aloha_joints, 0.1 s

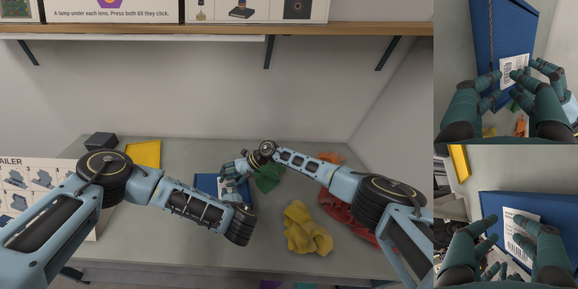R joints 70 28 -88 63 -57 54 -76, 558 -35 916, -1 71 -70, 2 -70 -71, 24, tips 19 -20 131, 19 20 131, -19 20 131, -19 -20 131. L joints 83 3 -114 103 34 -86 -63, 458 -44 924, 71 4 -71, 71 4 71, 11, tips 18 13 131, 19 -14 131, -19 -14 131, -19 13 131. Torso joints 756. Base. Camera 133 0 1466, 76 0 -65, 0 -100 0
[1.451, 0.053, -1.994, 1.792, 0.599, -1.495, -1.095, 0.10, 0.018, 0.013, 0.131, 0.019, -0.014, 0.131, -0.019, -0.014, 0.131, -0.019, 0.013, 0.131, 1.215, 0.492, -1.544, 1.094, -0.994, 0.951, -1.327, 0.21, 0.019, -0.020, 0.131, 0.019, 0.020, 0.131, -0.019, 0.020, 0.131, -0.019, -0.020, 0.131, 0.756, 0.000, 0.000, 0.000]

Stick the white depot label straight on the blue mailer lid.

[1.490, 0.085, -1.968, 1.793, 0.625, -1.455, -1.158, 0.09, 0.018, 0.014, 0.131, 0.019, -0.013, 0.130, -0.019, -0.013, 0.131, -0.019, 0.013, 0.131, 1.205, 0.484, -1.543, 1.073, -0.991, 0.960, -1.346, 0.42, 0.019, -0.020, 0.131, 0.019, 0.043, 0.134, -0.019, 0.053, 0.132, -0.019, -0.021, 0.131, 0.755, 0.000, 0.000, 0.000]
